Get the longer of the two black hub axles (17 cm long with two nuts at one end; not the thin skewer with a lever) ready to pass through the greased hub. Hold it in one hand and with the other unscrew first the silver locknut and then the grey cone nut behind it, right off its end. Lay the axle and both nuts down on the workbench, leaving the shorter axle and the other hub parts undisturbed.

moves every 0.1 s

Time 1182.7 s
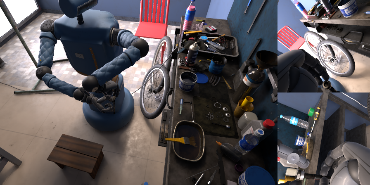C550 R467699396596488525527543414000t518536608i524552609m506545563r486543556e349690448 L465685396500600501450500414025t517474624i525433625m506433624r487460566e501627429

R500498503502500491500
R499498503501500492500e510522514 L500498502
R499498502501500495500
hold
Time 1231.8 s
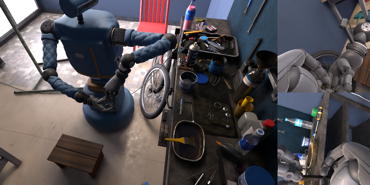C550 R467699396595478524532543415000t517536608i524552609m506545563r486543556e352700454 L465684397500600500573500568009t517467623i525442624m506442624r487459557e542642463

L499499501500462500500m500505498r500498499e496499492
L498498501500461500500t501492498i500505498
L498499501500459500500
L498499500500456500500
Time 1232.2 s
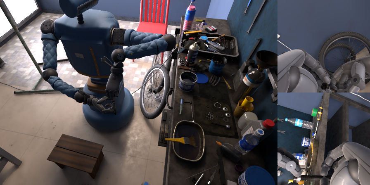C550 R467699396595478524532543415000t517536608i524552609m506545563r486543556e353700454 L465684397501600500515500599009t516467623i525442624m506442624r486457556e539638458

L499499500500453500500e470471471
L499499501500450500500
L499498501499447500500
L499499500500446500500e455479468
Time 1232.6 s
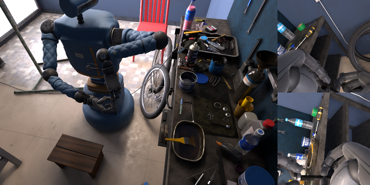C550 R467699396595478524532543415000t517536608i524552609m506545563r486543556e353701454 L465684397500600500452500588009t516467623i525442624m506442624r486457556e524627445

L499499500500446500500
L499499501500445500500e456482479
L500499501500446500500e456478486
L500498501499449500500e465486489
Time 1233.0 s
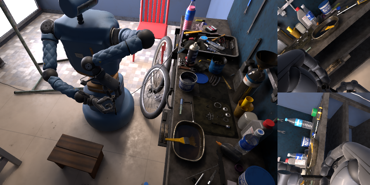C550 R467699396595478524532543415000t517536608i524552609m506545563r486543556e353701454 L465684396500600500401500514009t516467623i525442624m506442624r486457556e506618436

L500498501499467500500
L500499501500488500500
hold
hold
Lt501493498i500504499m500503499
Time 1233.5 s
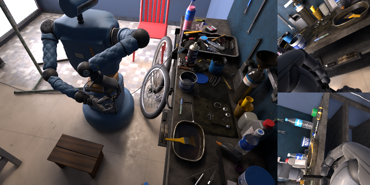C550 R467699396595478524532543415000t517536608i524552609m506545563r486543556e353700454 L465684396500600500401500484009t517467623i525442624m506442624r486457556e501617434

Lt500497500i500501500m500501500
Lt500501500i500499500m500499500
L499499501500504500500t500501500i500499500m500499500
L499499501500523500500t500502500i500498500m500498500
L499498502500543500500t500502500i500498500m500497500e518498511
